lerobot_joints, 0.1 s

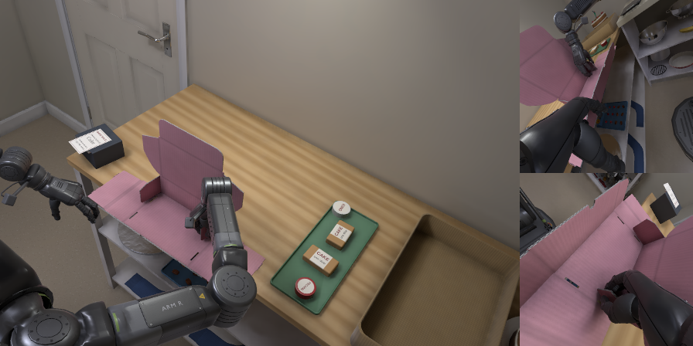R joints 72 26 -78 76 78 -72 -46, 528 -113 891, 14 -37 -92, 2 93 -37, 14, tips 21 56 117, 22 72 124, 1 97 123, -13 107 121, -28 103 103. L joints 24 78 -47 131 71 -40 -7, 316 220 907, 4 -6 -100, -57 82 -8, 90, tips 15 5 125, 24 -100 126, 6 -99 125, -10 -40 66, -21 -39 60. Torso joints 338. Base. Camera -51 -589 1893, 62 36 -70, 58 -81 9
{"right_j1.pos": 71.6, "right_j2.pos": 26.4, "right_j3.pos": -78.5, "right_j4.pos": 75.8, "right_j5.pos": 78.4, "right_j6.pos": -72.4, "right_j7.pos": -46.0, "right_grip.pos": 14, "right_thumb_x.pos": 21.2, "right_thumb_y.pos": 55.7, "right_thumb_z.pos": 116.7, "right_index_x.pos": 21.9, "right_index_y.pos": 72.1, "right_index_z.pos": 123.8, "right_middle_x.pos": 1.0, "right_middle_y.pos": 96.8, "right_middle_z.pos": 122.9, "right_ring_x.pos": -12.8, "right_ring_y.pos": 107.4, "right_ring_z.pos": 121.1, "right_little_x.pos": -27.5, "right_little_y.pos": 103.0, "right_little_z.pos": 103.0, "left_j1.pos": 24.5, "left_j2.pos": 78.1, "left_j3.pos": -47.0, "left_j4.pos": 131.5, "left_j5.pos": 71.1, "left_j6.pos": -39.8, "left_j7.pos": -7.0, "left_grip.pos": 93, "left_thumb_x.pos": 14.9, "left_thumb_y.pos": 5.3, "left_thumb_z.pos": 124.6, "left_index_x.pos": 24.0, "left_index_y.pos": -99.6, "left_index_z.pos": 125.6, "left_middle_x.pos": 6.4, "left_middle_y.pos": -99.1, "left_middle_z.pos": 125.0, "left_ring_x.pos": -10.2, "left_ring_y.pos": -40.1, "left_ring_z.pos": 65.8, "left_little_x.pos": -21.2, "left_little_y.pos": -39.1, "left_little_z.pos": 60.0, "t1.pos": 338.2, "forward.pos": 0.0, "left.pos": 0.0, "turn_left.pos": 0.0}

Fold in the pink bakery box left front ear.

{"right_j1.pos": 71.4, "right_j2.pos": 25.0, "right_j3.pos": -80.2, "right_j4.pos": 73.5, "right_j5.pos": 77.3, "right_j6.pos": -73.7, "right_j7.pos": -45.9, "right_grip.pos": 0, "right_thumb_x.pos": 19.9, "right_thumb_y.pos": 68.5, "right_thumb_z.pos": 108.4, "right_index_x.pos": 22.2, "right_index_y.pos": 62.7, "right_index_z.pos": 122.2, "right_middle_x.pos": 0.5, "right_middle_y.pos": 104.1, "right_middle_z.pos": 123.8, "right_ring_x.pos": -12.6, "right_ring_y.pos": 106.7, "right_ring_z.pos": 121.7, "right_little_x.pos": -27.9, "right_little_y.pos": 103.7, "right_little_z.pos": 102.5, "left_j1.pos": 23.3, "left_j2.pos": 75.4, "left_j3.pos": -48.4, "left_j4.pos": 128.3, "left_j5.pos": 69.5, "left_j6.pos": -38.9, "left_j7.pos": -8.6, "left_grip.pos": 93, "left_thumb_x.pos": 14.7, "left_thumb_y.pos": 5.5, "left_thumb_z.pos": 124.0, "left_index_x.pos": 24.0, "left_index_y.pos": -99.9, "left_index_z.pos": 125.5, "left_middle_x.pos": 6.1, "left_middle_y.pos": -99.5, "left_middle_z.pos": 124.8, "left_ring_x.pos": -10.3, "left_ring_y.pos": -40.1, "left_ring_z.pos": 65.7, "left_little_x.pos": -20.9, "left_little_y.pos": -39.1, "left_little_z.pos": 59.9, "t1.pos": 337.6, "forward.pos": 0.0, "left.pos": 0.1, "turn_left.pos": 0.0}
